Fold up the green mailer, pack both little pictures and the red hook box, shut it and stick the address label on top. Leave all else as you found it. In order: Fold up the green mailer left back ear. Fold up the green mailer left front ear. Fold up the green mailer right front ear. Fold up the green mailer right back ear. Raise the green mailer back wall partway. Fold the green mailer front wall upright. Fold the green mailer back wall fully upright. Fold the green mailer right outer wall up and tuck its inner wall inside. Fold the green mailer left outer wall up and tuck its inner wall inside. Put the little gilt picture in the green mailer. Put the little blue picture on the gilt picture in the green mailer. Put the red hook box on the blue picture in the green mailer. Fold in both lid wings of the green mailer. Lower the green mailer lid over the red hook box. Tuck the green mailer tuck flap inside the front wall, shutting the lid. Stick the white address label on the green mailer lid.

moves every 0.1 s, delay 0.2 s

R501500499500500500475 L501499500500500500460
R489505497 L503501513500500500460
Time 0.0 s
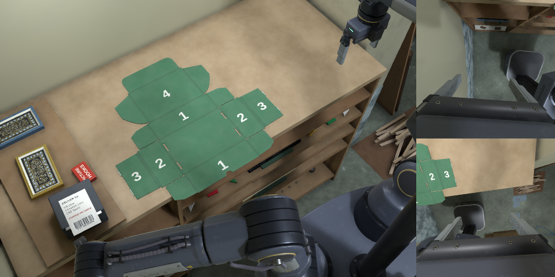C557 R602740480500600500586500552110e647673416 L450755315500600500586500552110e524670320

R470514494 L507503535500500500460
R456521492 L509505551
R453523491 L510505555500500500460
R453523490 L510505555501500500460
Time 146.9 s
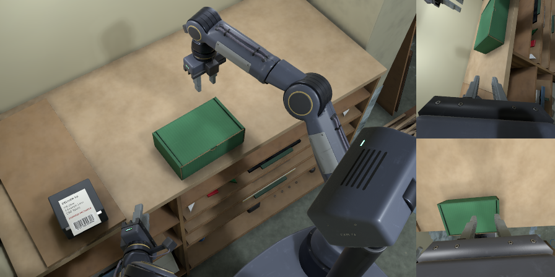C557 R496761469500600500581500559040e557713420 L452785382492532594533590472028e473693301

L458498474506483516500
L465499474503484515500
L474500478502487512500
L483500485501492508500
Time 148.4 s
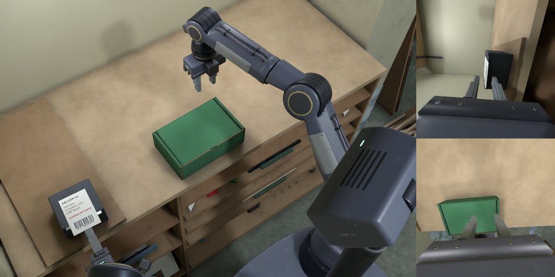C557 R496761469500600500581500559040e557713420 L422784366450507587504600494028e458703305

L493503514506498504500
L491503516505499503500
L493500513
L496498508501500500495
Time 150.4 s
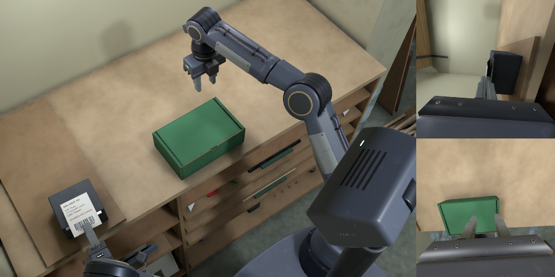C557 R496761469500600500581500559040e557713420 L420781370449500586500600500000e456704306

hold
hold
hold
hold
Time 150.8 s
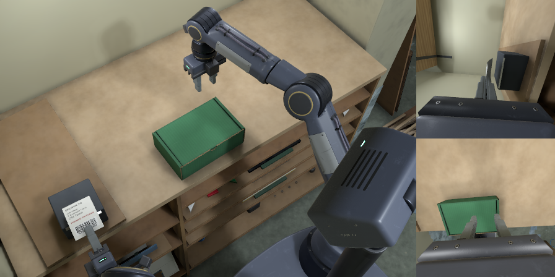C557 R497761469500600500581500559040e557713420 L423774365449500586500600500000e465698301

hold
L501499499
L500499499
hold
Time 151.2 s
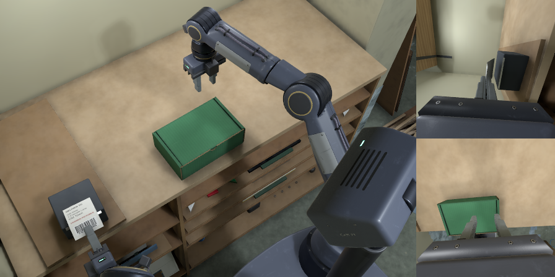C557 R496761469500600500581500559040e557713420 L423774365449500586500600500000e465698301

hold
hold
L513498518499499500500
L526496536
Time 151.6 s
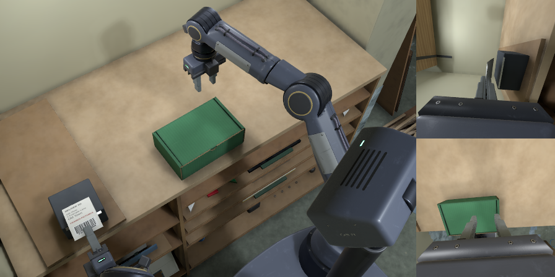C557 R496761469500600500581500559040e557713420 L422774365449500586500600500000e465698301

L533495546499499499500
L532496546499498499500
L532496545498498499500
L532497544
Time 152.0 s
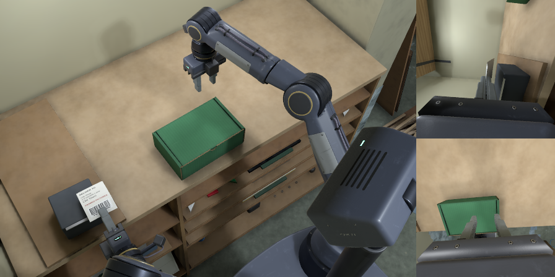C557 R496761469500600500581500559040e557713420 L432773380448502585501600499000e466697306

L531497544499499499500
L530497544499498499500
L530496543498498499500
L531496542498498499500e505505534
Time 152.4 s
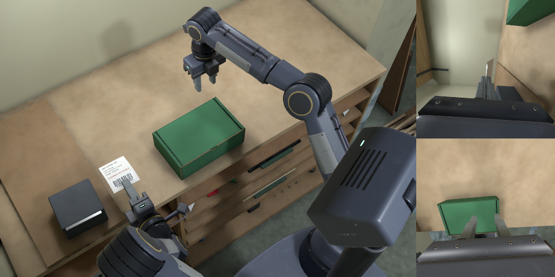C557 R496761469500600500581500559040e557713420 L445772399446504584502600497000e465698318

L536497539
L541499535499498499500
L545500531498498499500
L546500527
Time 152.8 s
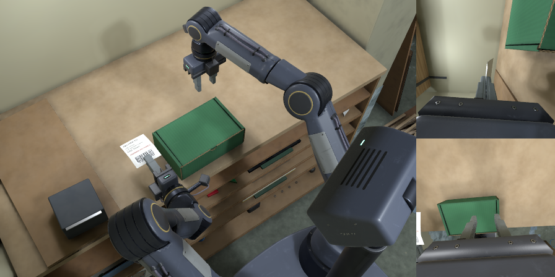C557 R496761469500600500581500559040e557713420 L459771416444507583504600494000e468699333

L547500526499499499500e519509535
R499501497 L547501526499499499500e520511534
R491512488 L547501527499499499500e524512534
R483524479 L546503525e526513534
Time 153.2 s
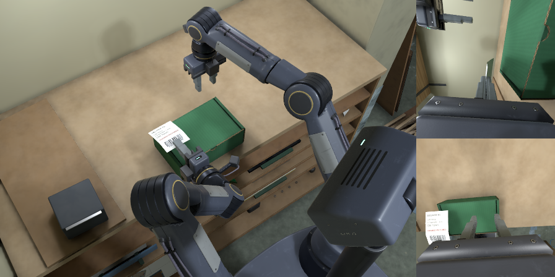C557 R497761469500600500581500559040e557713420 L479771428442509581505600492000e476702348

R479531473 L537517521e523521537
R480532474 L524531515e517527536
R485536479 L511530508499500499500e508522525
R491537487 L503518502497500498500
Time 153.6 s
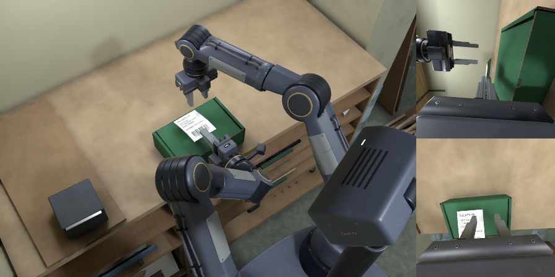C557 R490771460500600500581500559040e556712418 L496776438441510580506599491000e486708363

R496530493 L500510499496500497500
R499520497 L500506499497500497500
R501513498 L500503499498500498500
R501509499
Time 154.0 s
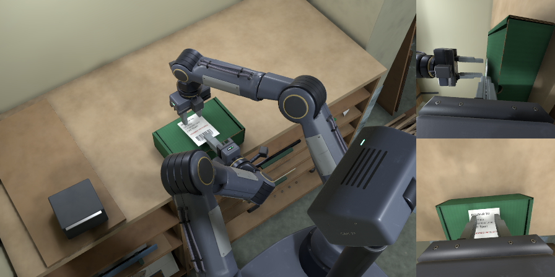C557 R486785456500600500581500559040e554714418 L497784440442516580509599487000e488714370

L500499499
hold
hold
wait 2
L499499499
